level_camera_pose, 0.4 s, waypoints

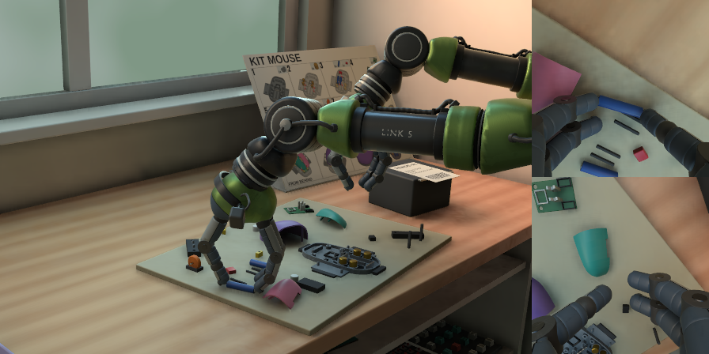R 171 364 1217, 0 100 1, 96 0 28, 15, tips 0 -16 145, 12 15 147, -12 15 146. L -21 429 946, 0 100 0, -98 0 18, 35, tips 0 27 145, 12 -28 147, -12 -23 146. Base. Camera 457, 1 29 96, 100 -3 0
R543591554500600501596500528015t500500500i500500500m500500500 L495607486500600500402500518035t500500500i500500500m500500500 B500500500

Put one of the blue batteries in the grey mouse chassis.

Ri500500499 L497599488499600501402499519020t500498499i500504499
